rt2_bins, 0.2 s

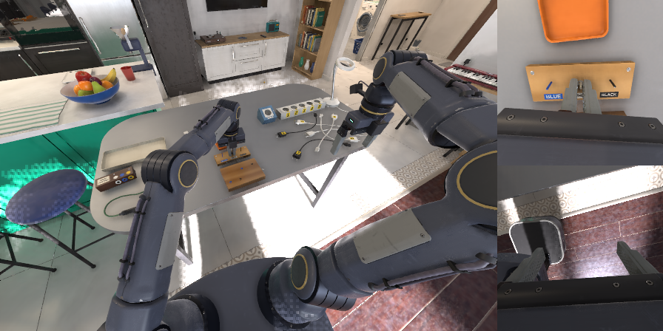R 334 -446 207, 0 0 -100, 0 -100 0, 110. L 596 -112 29, 8 0 -100, 0 -100 0, 8. Camera 47 -25 571, 63 -19 -75, -29 -96 0

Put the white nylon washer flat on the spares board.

0 128 128 128 128 128 128 0 128 128 128 128 128 128 242
